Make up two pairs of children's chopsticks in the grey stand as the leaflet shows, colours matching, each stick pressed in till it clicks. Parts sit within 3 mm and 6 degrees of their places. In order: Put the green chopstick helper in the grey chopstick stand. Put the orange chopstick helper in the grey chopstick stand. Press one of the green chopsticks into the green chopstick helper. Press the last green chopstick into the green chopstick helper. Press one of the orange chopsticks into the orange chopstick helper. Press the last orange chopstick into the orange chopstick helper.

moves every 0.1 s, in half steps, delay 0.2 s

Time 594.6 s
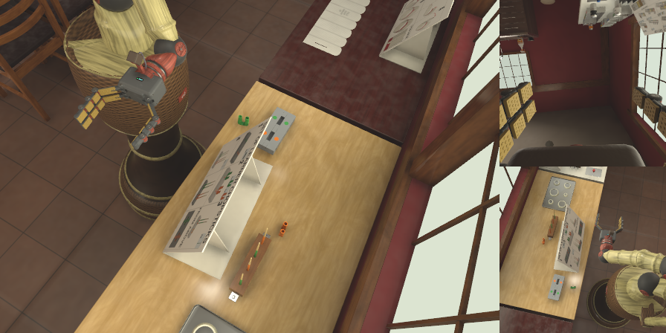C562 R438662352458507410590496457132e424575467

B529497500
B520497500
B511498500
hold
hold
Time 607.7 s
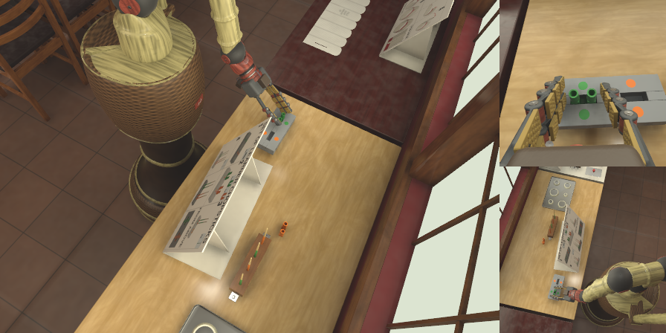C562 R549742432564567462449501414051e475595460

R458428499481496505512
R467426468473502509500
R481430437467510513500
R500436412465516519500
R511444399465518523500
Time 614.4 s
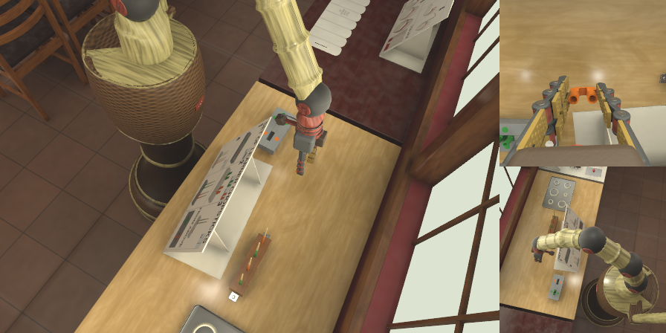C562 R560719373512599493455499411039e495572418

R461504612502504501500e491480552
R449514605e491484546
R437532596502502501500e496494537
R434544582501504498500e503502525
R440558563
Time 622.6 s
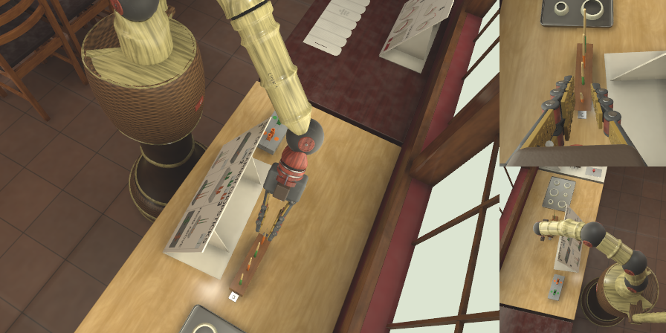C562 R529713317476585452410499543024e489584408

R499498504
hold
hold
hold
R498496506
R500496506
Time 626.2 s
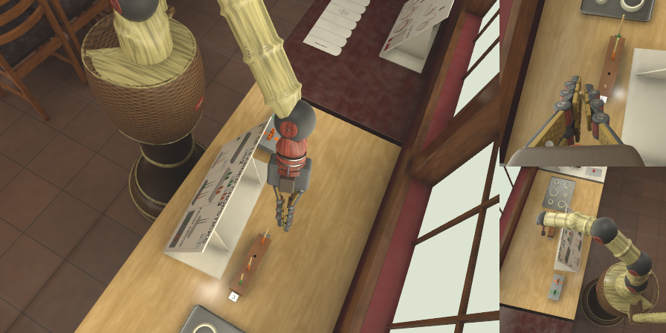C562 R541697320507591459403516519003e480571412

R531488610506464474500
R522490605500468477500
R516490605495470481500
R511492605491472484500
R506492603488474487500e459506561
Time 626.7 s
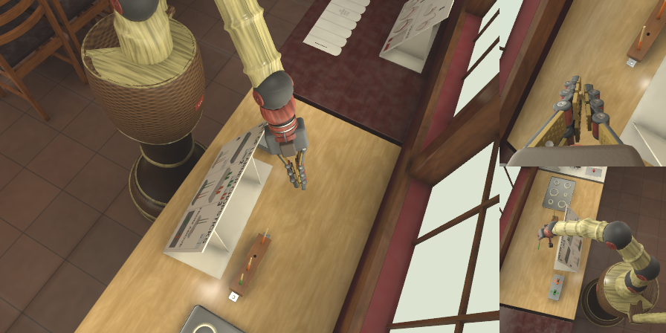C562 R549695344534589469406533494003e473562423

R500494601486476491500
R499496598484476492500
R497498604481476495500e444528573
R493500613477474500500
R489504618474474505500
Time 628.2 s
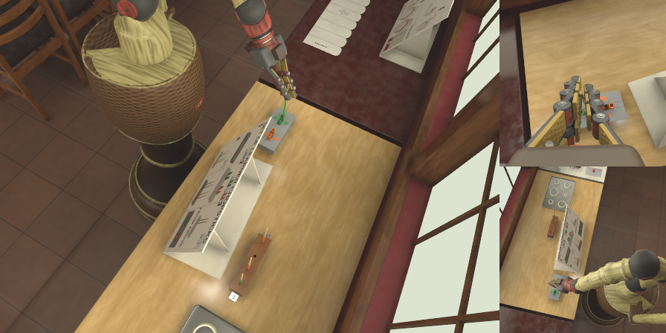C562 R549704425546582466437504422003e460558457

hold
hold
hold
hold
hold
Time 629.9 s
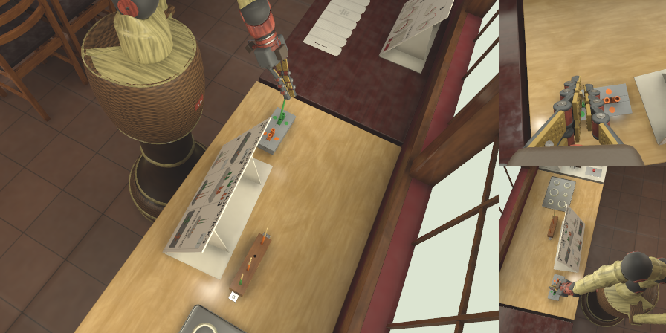C562 R550708428544584469441501419003e468558457

R498520499
R496524499
R496526499
R496520499
R496518500
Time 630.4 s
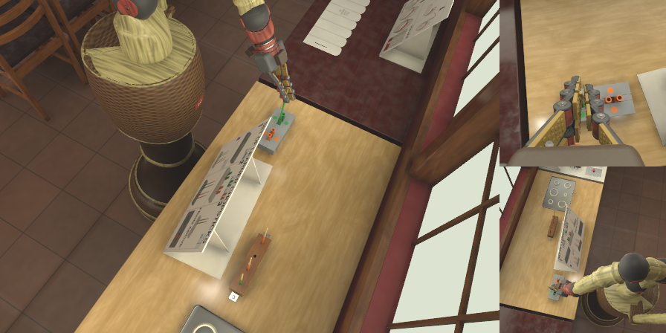C562 R550713428544585470440502420003e470562457

R496512500
R496510500
R496502500
R496492500
R496490500
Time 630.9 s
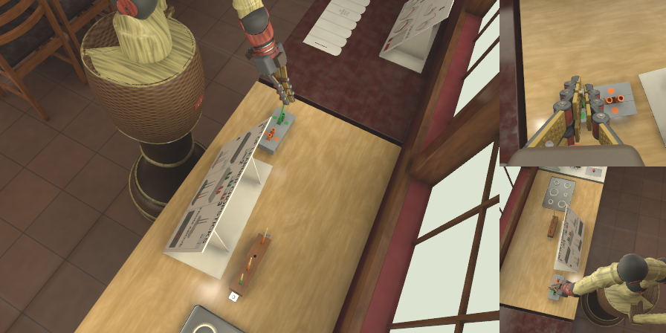C562 R550715428544584469440502420003e471564457

hold
R494494498
hold
R496496499
hold
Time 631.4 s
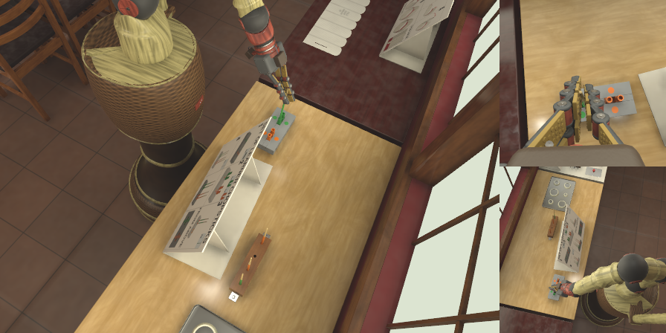C562 R550714428544584470440502420003e470563457

hold
R496502499
R496504499500500500510
R496502499500500500505
hold
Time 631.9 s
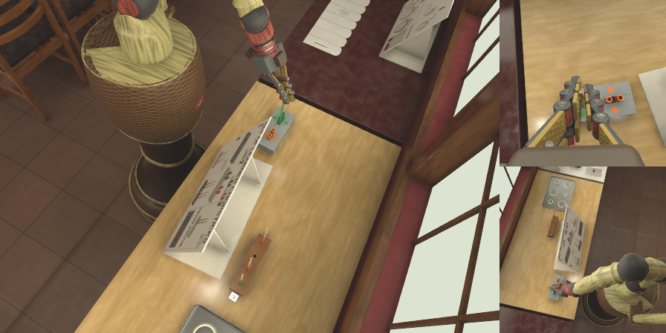C562 R550715428544584470440503420003e470563457

hold
hold
hold
hold
hold
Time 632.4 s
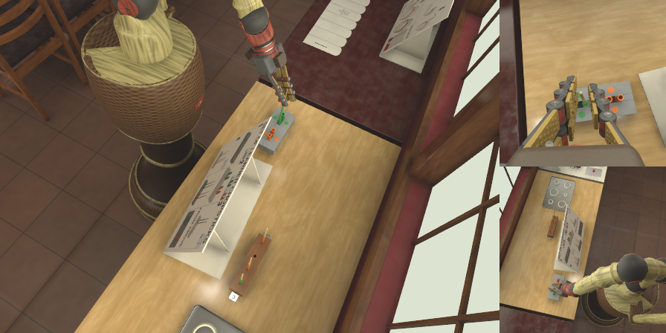C562 R550715428544584470440502420015e470563457

hold
hold
R478494513
R458488527
R436480538499498497500
R432476538499496497500
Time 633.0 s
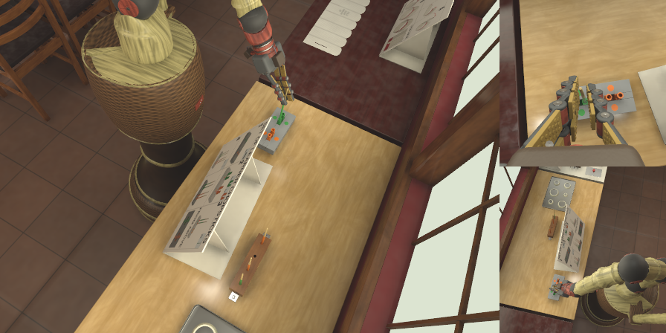C562 R547715430544585470440502420011e469563457

R451484526e449492510
hold
R499500497
hold
hold
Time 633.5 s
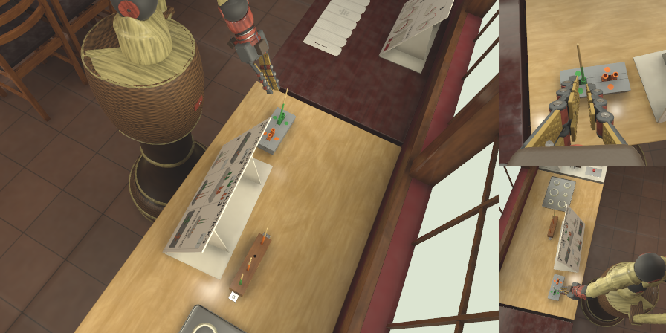C562 R537711437546584470442503419011e457561461

R494498500
hold
R481486493500498500513
R458464482499492497500
R443444459498488495500
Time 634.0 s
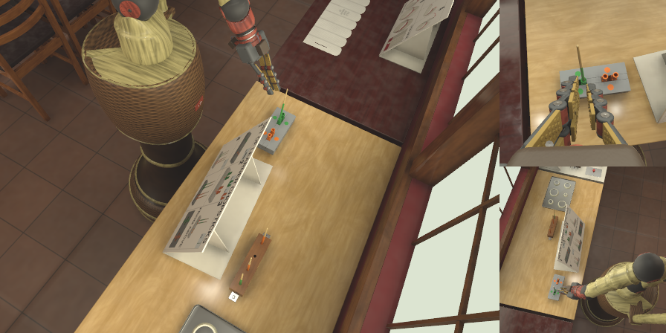C562 R537712436545584470442502419011e457560461

R442434433496484494500
R457432411495484496500
R476436401495482496500
R488440397495482496500e450530547
R491440389494480493500
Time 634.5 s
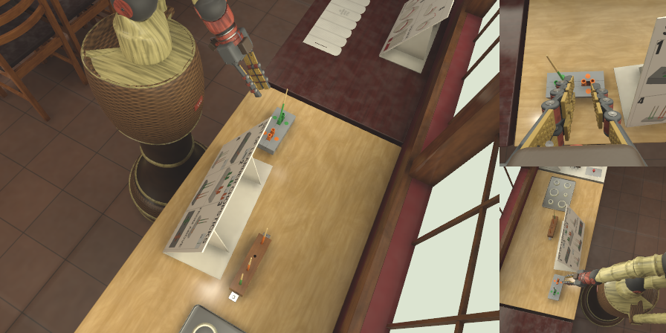C562 R525698423552581474452503412024e431559464

R494434376493476491500e526504521
R497434368494474489500
R497444379495476492500
R501450387494478493500
R503448387495478492500
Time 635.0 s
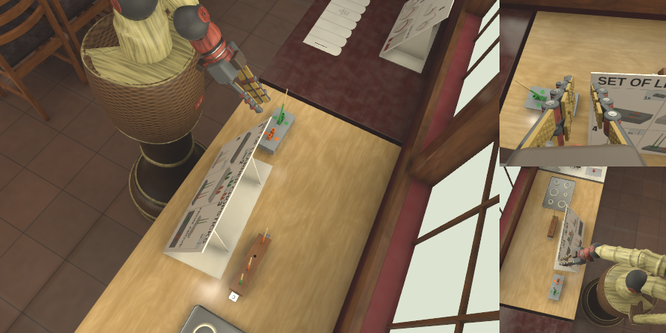C562 R524684396561577483470503405024e428565472

R504450388495478492500
R504454388495478490500
R507458387497478490500
R509458388497478490500
R510460386497478490500
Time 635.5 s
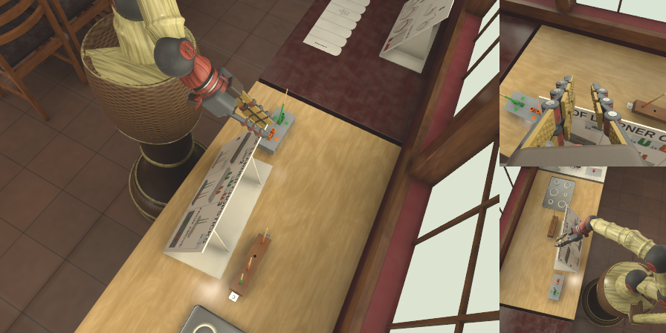C562 R525673368569572495491502400024e440567455

R510466386497480490500
R508470385497480490500
R508474385499482491500
R506480384499482491500
R503490386498484493500
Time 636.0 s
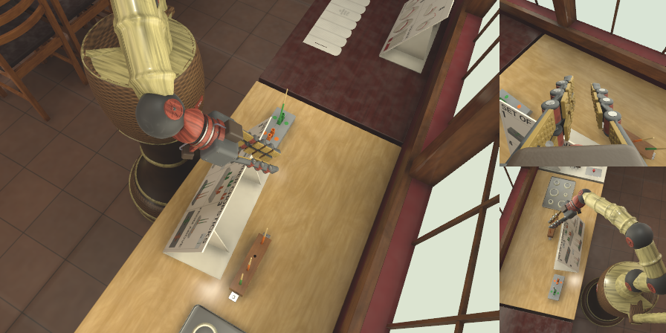C562 R527665338574567509511501401024e447572426

R497500390498486493500
R492512392498488493500
R483526395
R473544404500496496500
R462560415499500497500
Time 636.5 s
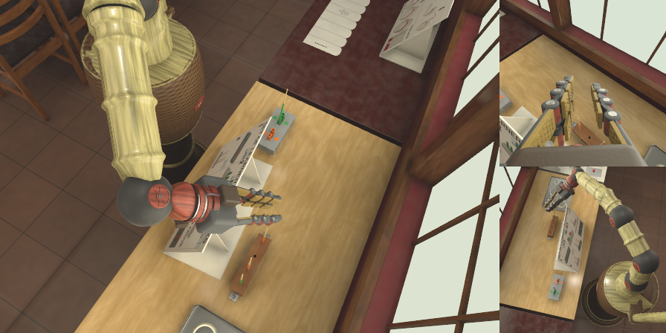C562 R526665309575563520525501403024e451585396

R454576429
R447584443
R444590457
R442596467
R445600475
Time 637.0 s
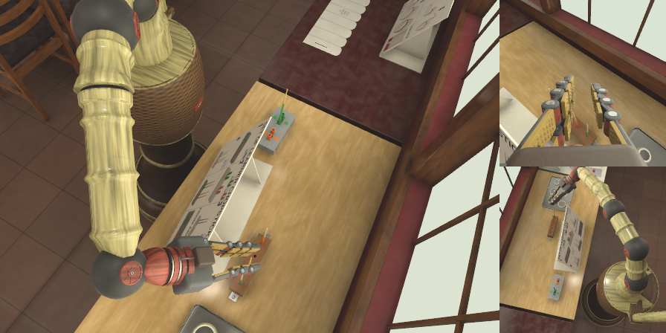C562 R516681290576562521526501403024e449604376

R448604480
R452606486
R458608492
R474608501
R495598507
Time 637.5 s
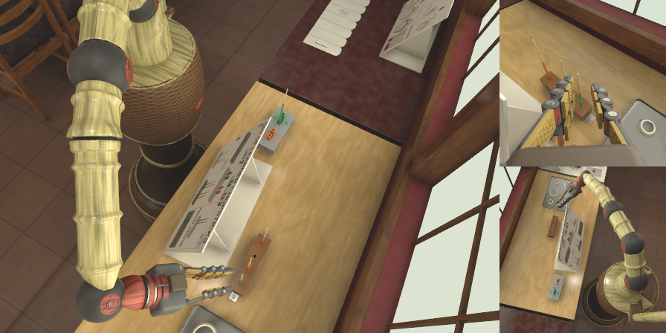C562 R501710283576561521526501403024e443622366

R514582509
R524554511
R522532510
R512510507
hold
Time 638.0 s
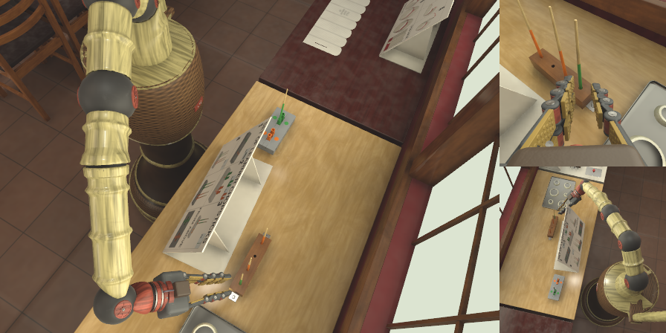C562 R502731284576561521525501403024e443637363

Re501520503
R499496504
hold
hold
hold
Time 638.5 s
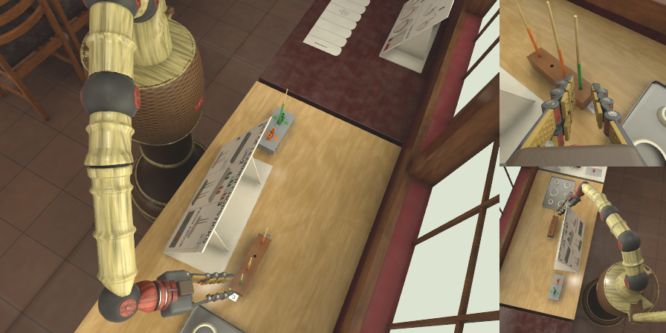C562 R503733285576562520525501403024e444638363

R499494504
R500492506
hold
R500494506
hold
hold
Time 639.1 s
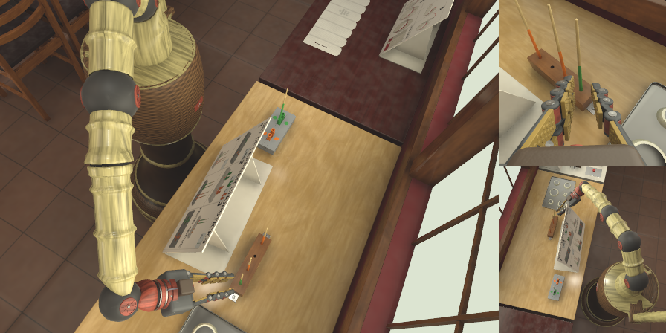C562 R503732285576562520525501403024e444637364

R500498504
R513506511
R530516518502500501500
R538524519
R537524516502500501491
R528518511
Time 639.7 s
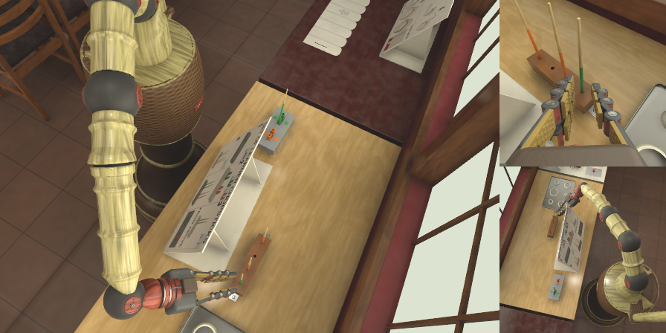C562 R506734287576562520525501403024e445638364

R518512509500500500476
R509504505
R502500505
R500496504
hold
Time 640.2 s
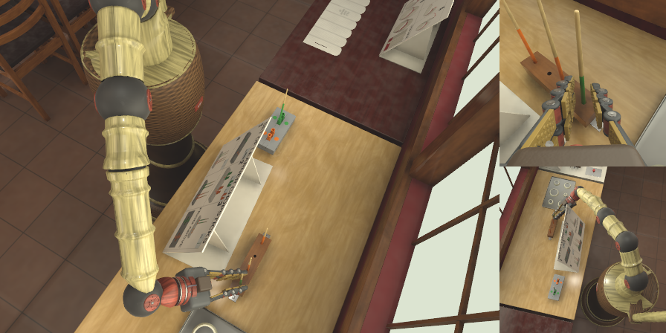C562 R513739289576562521525502403021e449641364

hold
hold
hold
hold
R499472502
R499448502
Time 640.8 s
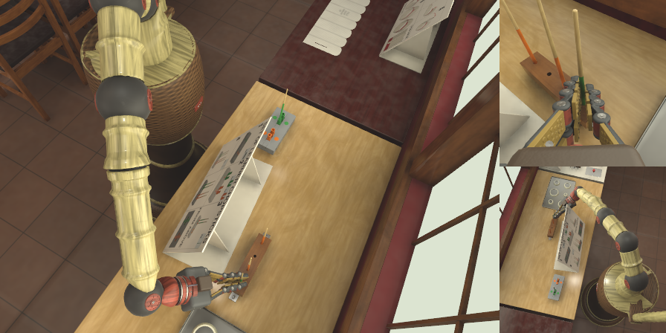C562 R513739289576562521525502403005e449641364

R499424502497500501500e501466509
R499416502
R493400495494500500500
R485388488490502498500
R480378486490504498500
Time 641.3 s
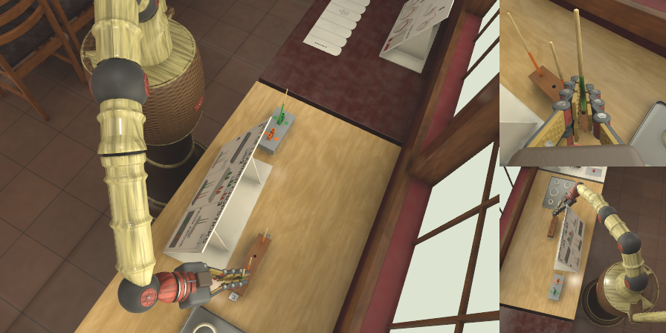C562 R513725288575563520525501403005e449633367

R476378489491508501500
R477378500494516504500
R480382512495524507500
R487386534498528510500
R493392553500530511500
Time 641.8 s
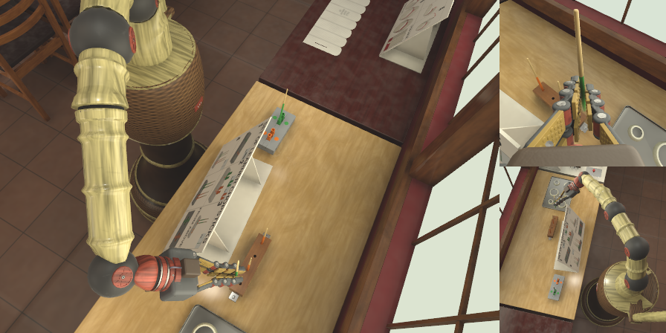C562 R509699285576564510518494402005e446612375

R500406573503530510500
R505420581505528510500
R510434592505528508500
R515442596503528508500
R516452605502530505500
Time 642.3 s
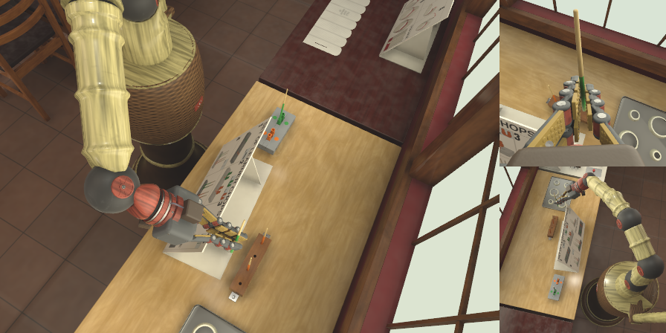C562 R508673300570571488490494401005e445584401

R519458612502530505500
R519466617501530503500
R522472616499528502500
R524480616499526497500
R526486617498526495500
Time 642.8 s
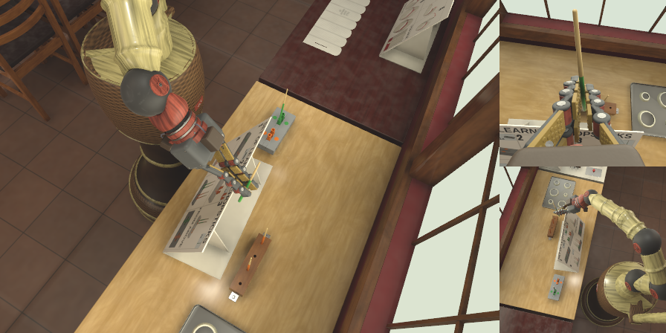C562 R513663327562573470463493407005e444569435

R525492619497524492500
R525496619494520489500
R523500618495518485500
R524506616496516483500
R523510612496512481500e434524554
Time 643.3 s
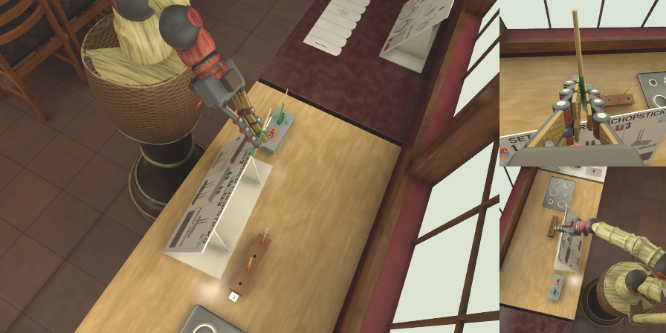C562 R521661356558567454444492418005e434565465

R522516605497508480500
R520520600500506478500
R521522602502502479500
R521526607503498480500
R525534608506490483500
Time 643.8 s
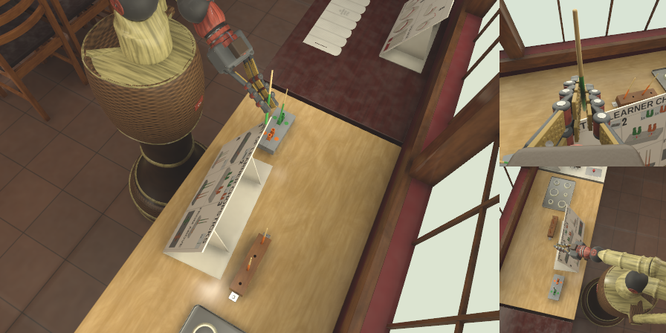C562 R527665383562555445434499424005e416575481

R525540608509482486500
R525546608511476494500e462530481
R524552606511476498500
R525558602510482502500
R525568597508488501500
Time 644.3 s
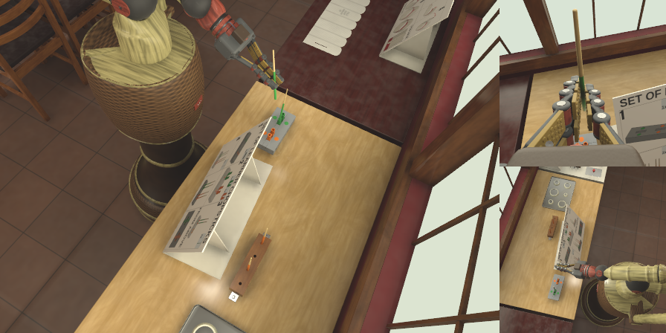C562 R534674410574550455443510418005e399592480

R523572590
R522576583504500501500
R522584577500504504500
R522590566500504506500
R521586545496502509500
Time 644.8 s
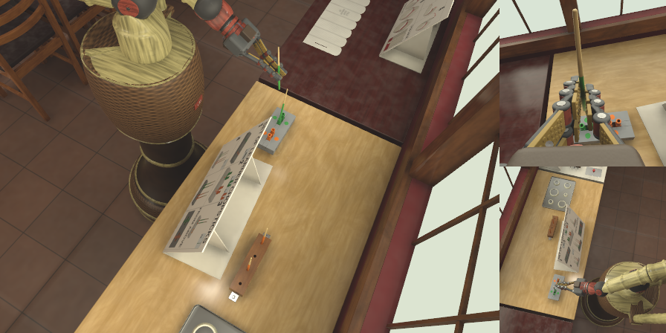C562 R540692433575553460447513416005e405590464

R522578528498502512500
R520572516496504511500
R522570500498506512500
R526570482498510512500
R529556470498510510500
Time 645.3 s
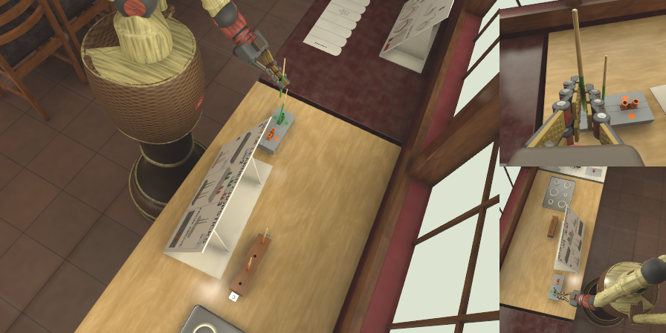C562 R546713442568558456443505418005e440584463

R523536468498510506500
R513514477
R502500488
R497494497500500500500
hold
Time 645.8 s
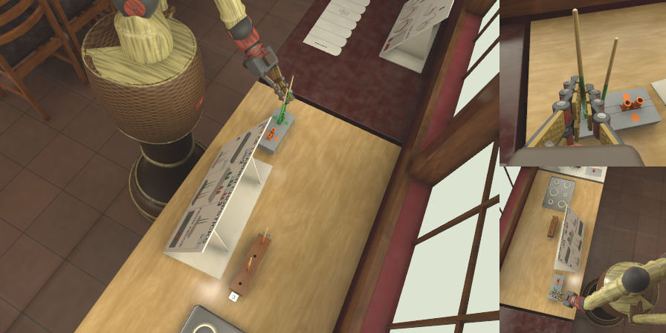C562 R552725436561561450437500422005e461589465

hold
R498500495502500501500
R495502492
R492504493
R495504496
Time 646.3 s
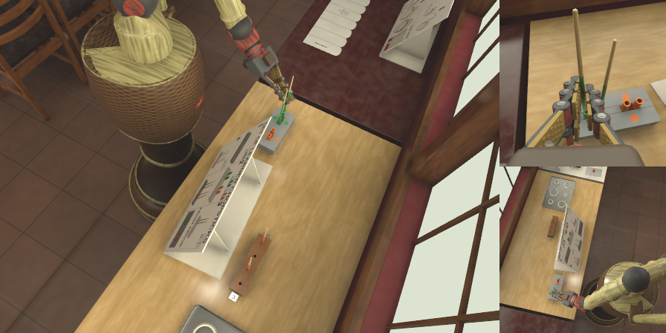C562 R552725436561562450437500423005e461588465

R496506499
R498512499
R498518499
R498522499
R496522499
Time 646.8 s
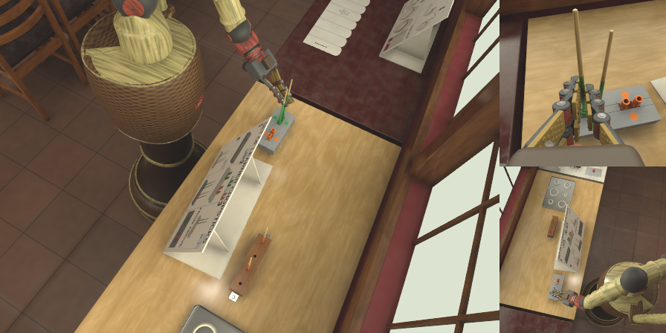C562 R551727435561562450437500423005e463589465

R496526499
R496520499
R496520499
R496514499
R494510498
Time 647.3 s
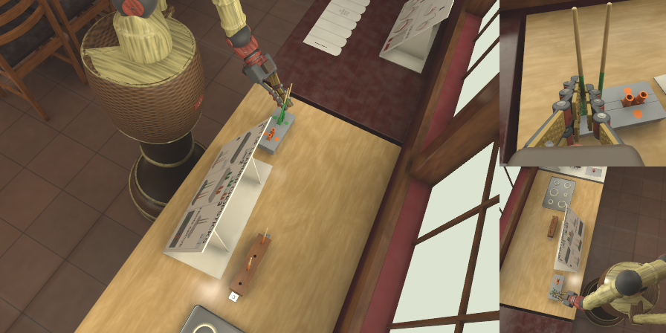C562 R551732435561561450437500423005e469592465

R494500500
R494492500
R494490498
hold
hold
